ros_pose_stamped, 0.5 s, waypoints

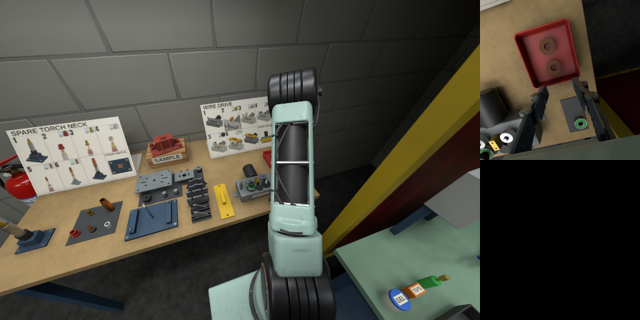R 532 -289 926, 1 -1 -100, 1 -100 1, 52. Base. Camera 0 110 1478, 71 -22 -67, -29 -96 0
pose: {position: {x: 0.5315, y: -0.2894, z: 0.9260}, orientation: {x: 1.000, y: 0.004, z: 0.005, w: 0.003}}
gripper: {position: 0.0520}
base: {forward: 0.0000, left: 0.0000, turn_left: 0.000}

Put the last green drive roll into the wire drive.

pose: {position: {x: 0.3859, y: -0.3184, z: 0.9121}, orientation: {x: 1.000, y: 0.008, z: 0.003, w: 0.001}}
base: {forward: -0.0001, left: 0.0001, turn_left: 0.000}
